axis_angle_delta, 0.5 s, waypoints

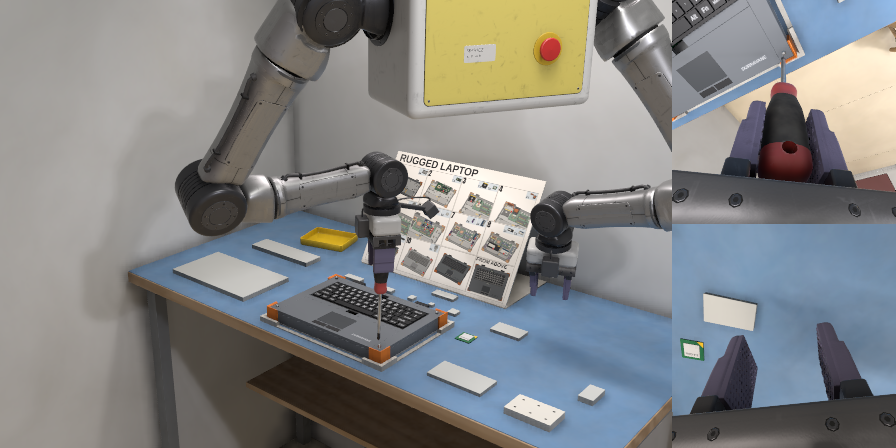R 171 -281 119, 14 -11 -98, -62 -79 0, 52. L 204 76 216, 1 1 -100, -99 16 0, 31. Base. Camera -1154 623 829, 89 -30 -34, -32 -95 -1

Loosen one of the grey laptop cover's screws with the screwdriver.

right position: 0.0 0.0 0.0
left position: 0.1 0.2 0.0; rotation: 0.00 0.01 -1.00 68.9; gripper: 0.0
base: 0.0 0.0 0.0
